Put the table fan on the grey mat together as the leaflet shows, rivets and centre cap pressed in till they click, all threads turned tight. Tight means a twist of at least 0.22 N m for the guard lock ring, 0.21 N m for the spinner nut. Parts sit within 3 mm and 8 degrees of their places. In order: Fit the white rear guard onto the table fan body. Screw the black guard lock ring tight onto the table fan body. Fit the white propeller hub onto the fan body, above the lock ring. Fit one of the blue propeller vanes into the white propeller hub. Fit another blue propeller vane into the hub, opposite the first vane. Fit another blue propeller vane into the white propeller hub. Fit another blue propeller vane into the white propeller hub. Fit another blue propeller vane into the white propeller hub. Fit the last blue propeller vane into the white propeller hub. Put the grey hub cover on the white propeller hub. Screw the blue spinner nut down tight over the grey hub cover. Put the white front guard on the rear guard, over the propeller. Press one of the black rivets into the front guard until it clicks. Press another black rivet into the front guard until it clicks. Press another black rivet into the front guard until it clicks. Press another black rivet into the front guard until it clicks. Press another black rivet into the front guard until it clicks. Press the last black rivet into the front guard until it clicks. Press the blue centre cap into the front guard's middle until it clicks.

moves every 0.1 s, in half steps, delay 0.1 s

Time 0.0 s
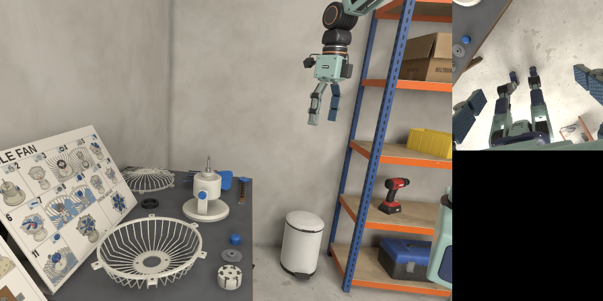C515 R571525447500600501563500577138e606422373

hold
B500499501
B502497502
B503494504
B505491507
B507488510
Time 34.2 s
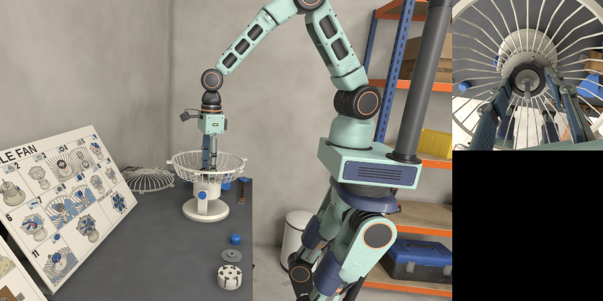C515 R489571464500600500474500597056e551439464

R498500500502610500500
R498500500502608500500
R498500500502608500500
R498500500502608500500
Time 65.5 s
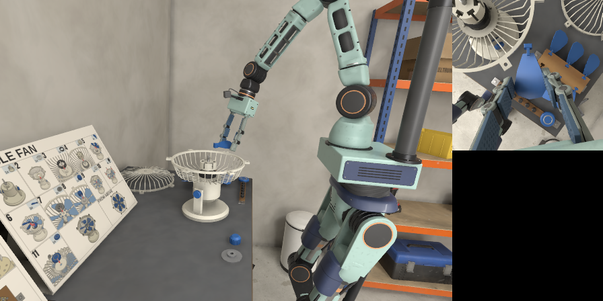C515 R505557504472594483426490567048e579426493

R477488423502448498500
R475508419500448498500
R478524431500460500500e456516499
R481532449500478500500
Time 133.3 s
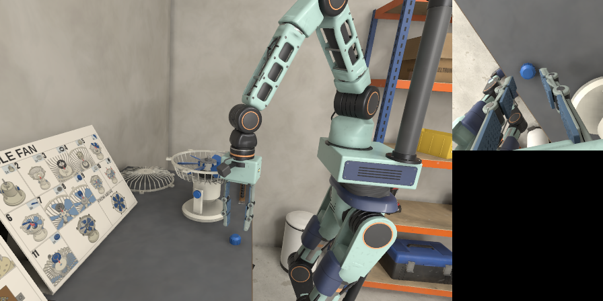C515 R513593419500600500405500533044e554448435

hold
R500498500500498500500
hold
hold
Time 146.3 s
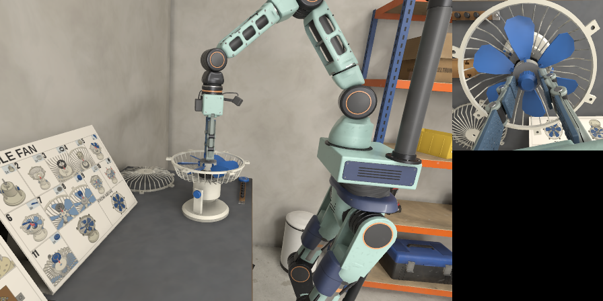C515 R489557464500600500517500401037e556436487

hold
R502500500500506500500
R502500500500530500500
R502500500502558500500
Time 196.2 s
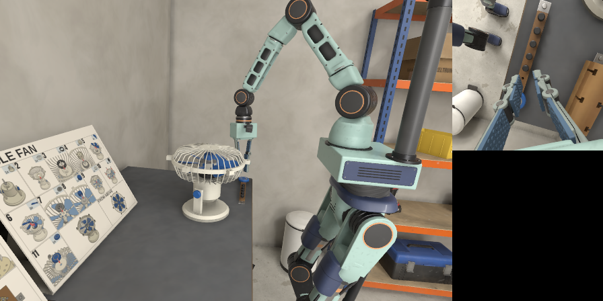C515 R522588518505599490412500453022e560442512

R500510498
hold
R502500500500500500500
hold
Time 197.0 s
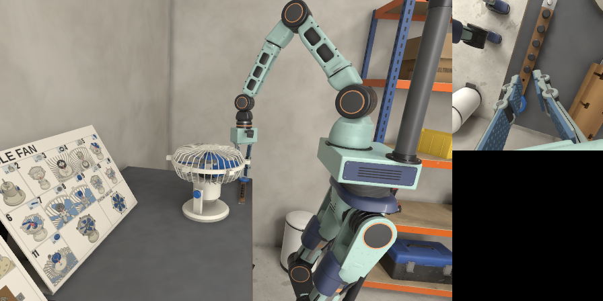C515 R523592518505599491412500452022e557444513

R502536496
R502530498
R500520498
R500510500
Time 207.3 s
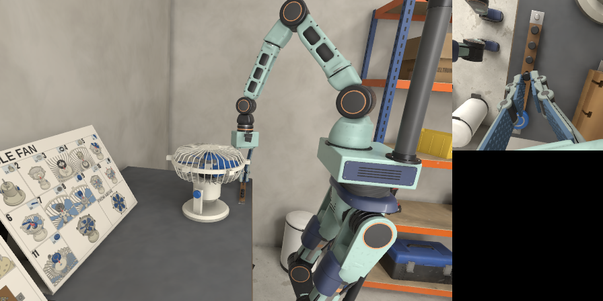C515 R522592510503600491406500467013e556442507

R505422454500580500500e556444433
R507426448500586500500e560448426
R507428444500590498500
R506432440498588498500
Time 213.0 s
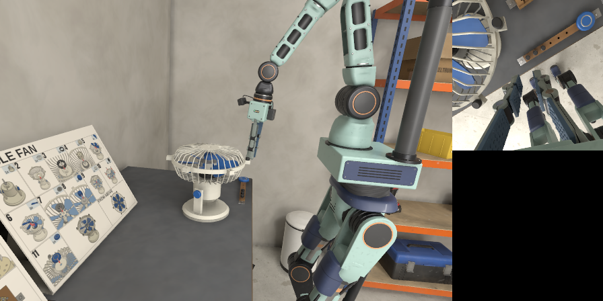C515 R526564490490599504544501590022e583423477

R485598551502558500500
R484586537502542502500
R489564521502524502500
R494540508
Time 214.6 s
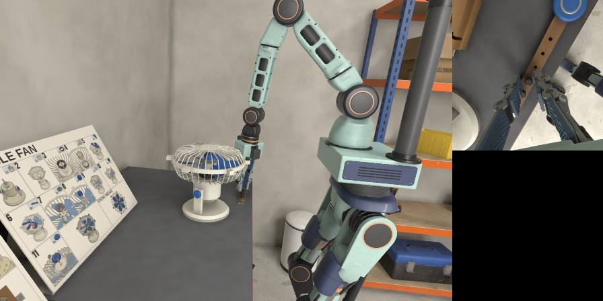C515 R522600503494599508580500560022e544445486

hold
hold
R500500500500500500478
hold
hold
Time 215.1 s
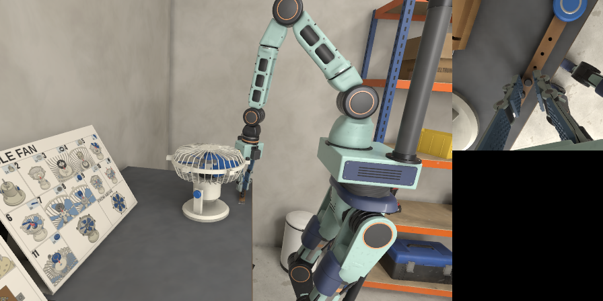C515 R522600503494599508580500560017e544445486

hold
hold
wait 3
R500486500
R500470500
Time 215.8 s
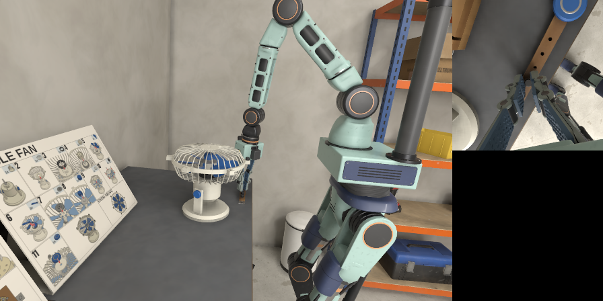C515 R522600503494599508580500560013e544445486

R498450500500498500500
R492430502500496500500
R478412507500486500500
R463400514500476498500
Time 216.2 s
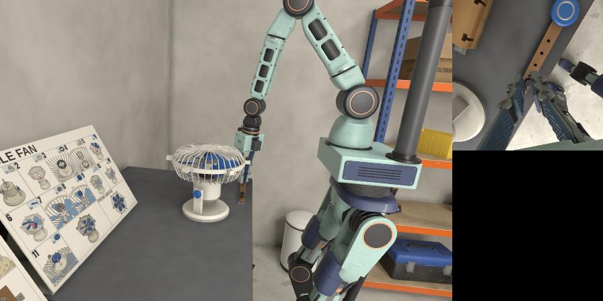C515 R521589503493599508579501561013e553438483

R443402517500470498500
R423410517500466498500
R408420509500466500500
R402428498500466500500
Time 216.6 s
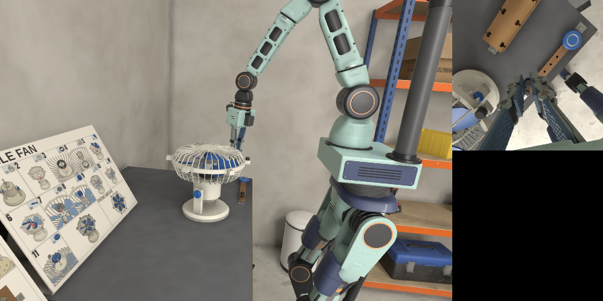C515 R510568506492599507564500577013e566430482

R397434482500464500500
R398440466500464500500
R401448452500464502500
R404454439500464502500
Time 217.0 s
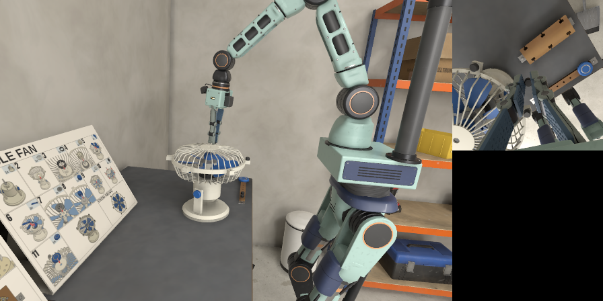C515 R488553503491600505542499591013e562432482

R408466427498464502500
R411478419498464502500
R421494410500466502500
R432508404500468502500
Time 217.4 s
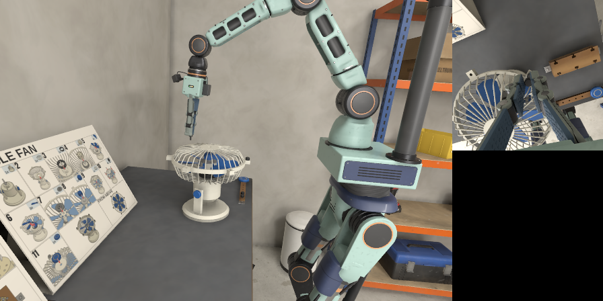C515 R468545488490600502515500599013e553437480

R452520403500474502500
R473526415500484502500
R490520436498492502500
R500512462
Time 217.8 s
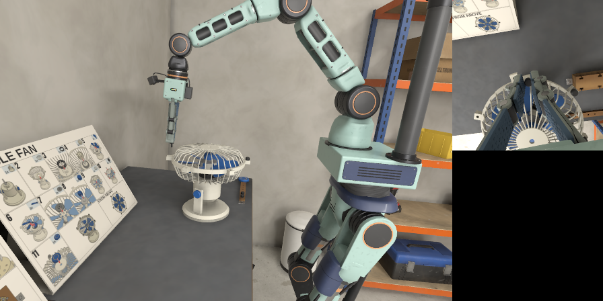C515 R456548467490599500496499600013e544445473

R503504484
R502502496
hold
hold
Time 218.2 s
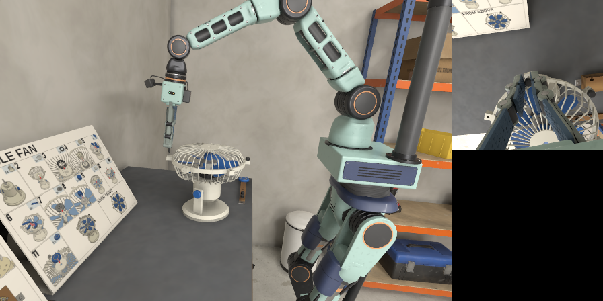C515 R456550462489599499495500600013e544445471

R502504500502500500500
R502510500
R500514500502500500500
R500516502
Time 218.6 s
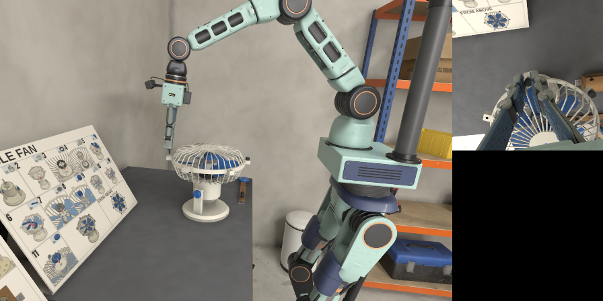C515 R457551462490599500495499600013e543445471

R500516500
R500514500
R500512500
R500508500
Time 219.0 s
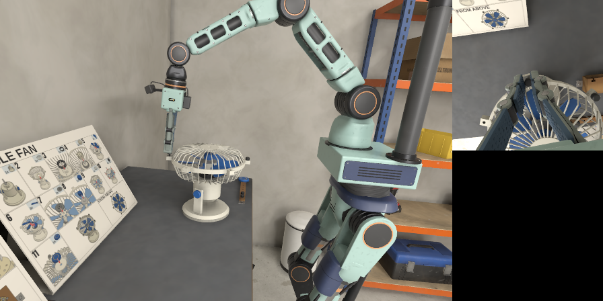C515 R457554462490599501495499600013e542447471

R500508500
hold
R500500502
hold
hold
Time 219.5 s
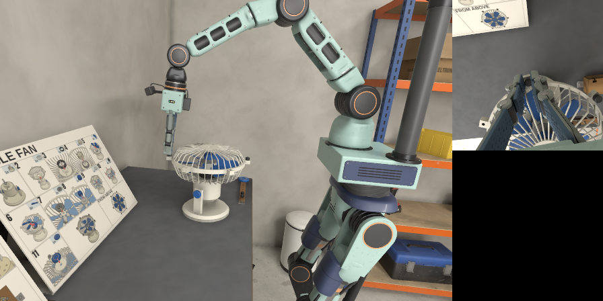C515 R457555462490599500495499600013e542447471

hold
R500502502
R500506502
R500510502
R500516500
R500518500
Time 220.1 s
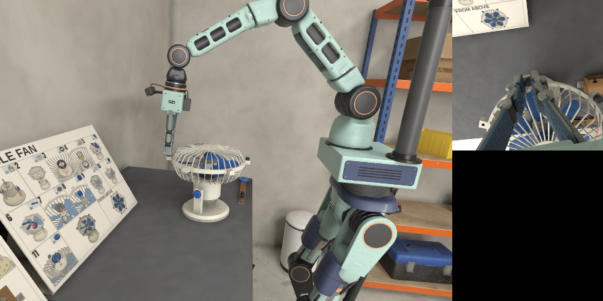C515 R457556462489599500495499600013e542447471

R500520500
R500520502
R500518502
R500514502
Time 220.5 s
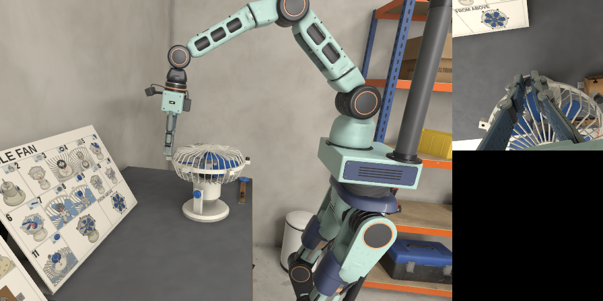C515 R457556462489599500495499600013e541447471

R500508502
R500502502
R500496502
hold
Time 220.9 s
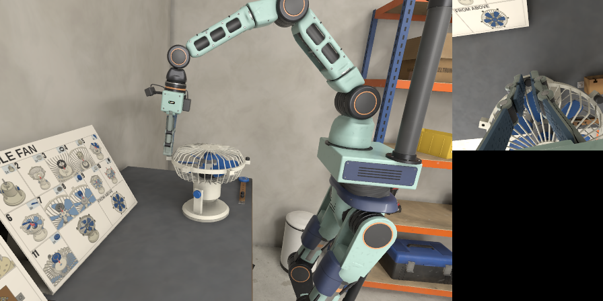C515 R457556462490599500495499600013e542447471

hold
R500496502500500500510
R500496502500500500509
hold
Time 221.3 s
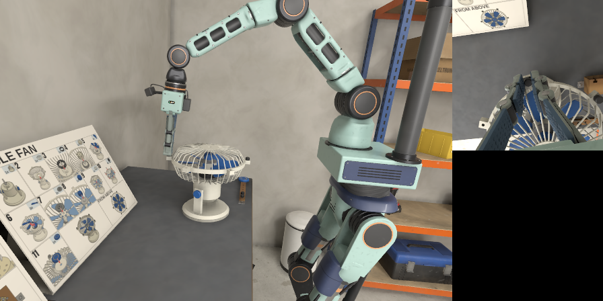C515 R457556462490599500495499600018e542447471

hold
R500492498
R500480500
R508462508500498500500
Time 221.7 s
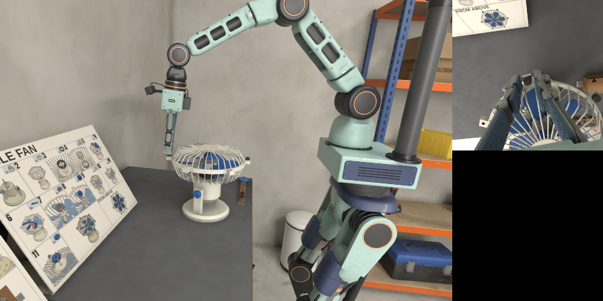C515 R457554462490599500495499600022e542447471

R523446519500496500500
R548440535500492500500
R571444550500486500500
R586458559500478500500
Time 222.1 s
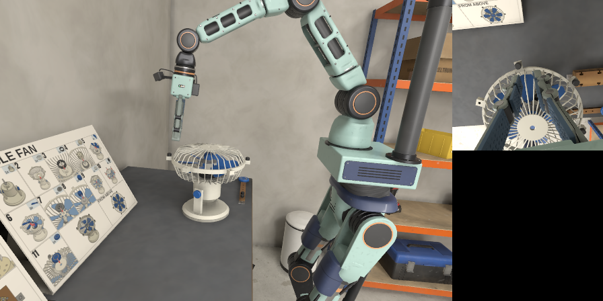C515 R464543468489599500490499600022e550440473

R596474564500474498500
R602490564500474498500
R604506560498474498500
R603522556498474498500
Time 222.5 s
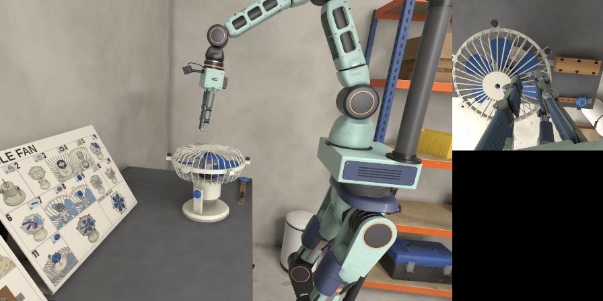C515 R486538482488599498472499596022e569428479

R599536552500474498500
R595552549500474496500
R591566543500474496500
R580580533500476498500
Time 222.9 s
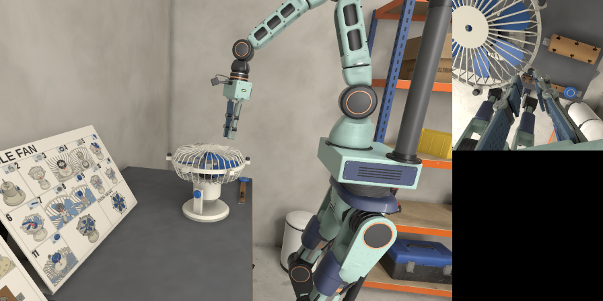C515 R508548493490599495453500588022e581424482

R570590526500474500500
R559602519500476498500
R543608512502480498500
R526608504502486500500
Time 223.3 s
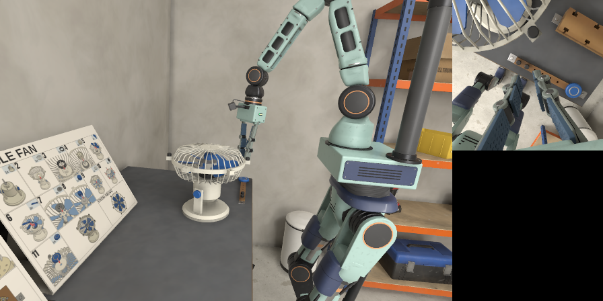C515 R522569498492599493438501578022e577426488

R514602499
R504578498
R502554498
R500528498
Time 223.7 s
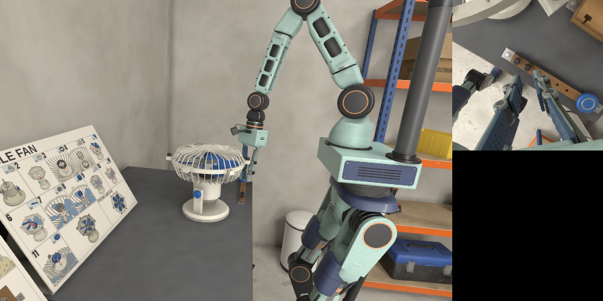C515 R524589498492599493434500575022e560436498

hold
R498500500
hold
R500500500
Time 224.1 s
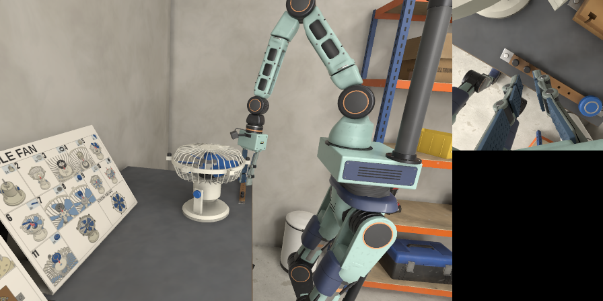C515 R524591498492599493434500575022e557438499

R500508500
R498520500
R496530500
R496536498
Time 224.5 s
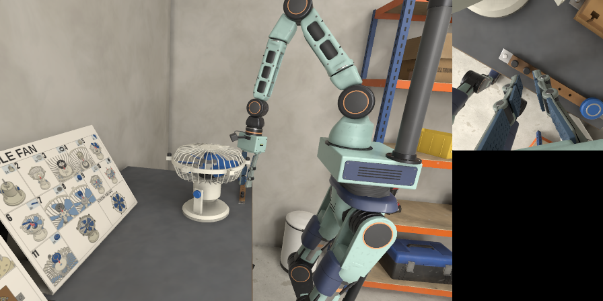C515 R524594498492599493434500575022e555440500

R498532498
R498522498
R500512498
R500504500
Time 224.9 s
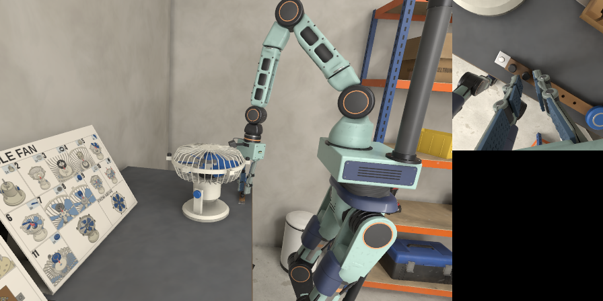C515 R523600497492599493434500575022e549445502

hold
R500500500500500500478
hold
hold
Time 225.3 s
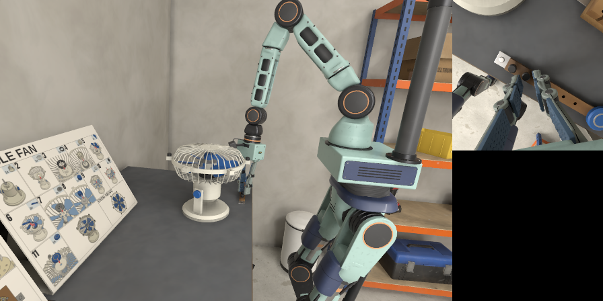C515 R523601497492599493434500575017e549446502

hold
hold
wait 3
Re505502510
hold
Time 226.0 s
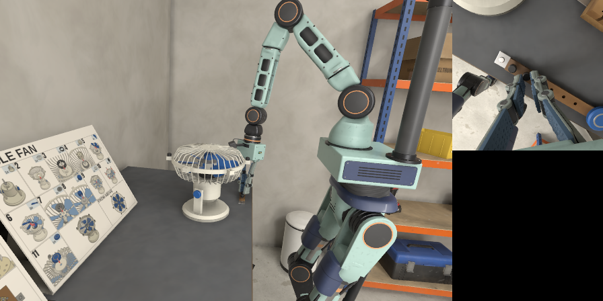C515 R523601497492599493434500575013e549446502

Re505502514
hold
Re505502512
hold
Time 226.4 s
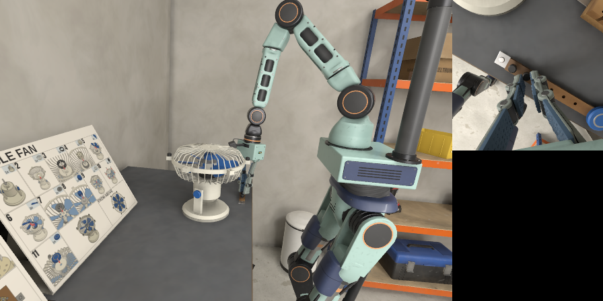C515 R523601497492599493434500575013e550446505

Re507502516
hold
Re507504522
hold
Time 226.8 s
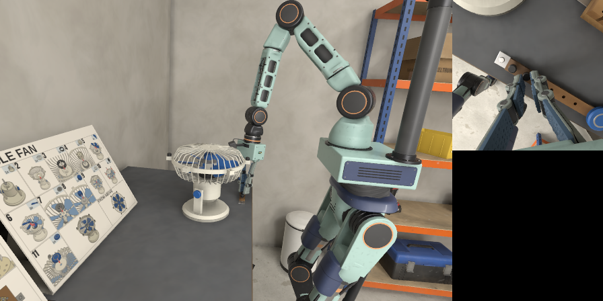C515 R523601497492599493434500575013e551446507

Re512506529
Re516510539
Re519512543
Re521516551
